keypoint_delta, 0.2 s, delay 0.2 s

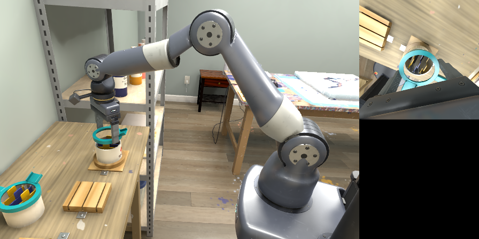R -219 420 660, 0 100 0, -69 0 72, 95. Camera 536, 3 47 88, 100 -6 0

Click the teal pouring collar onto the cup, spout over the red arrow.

R500504498494500508506500493
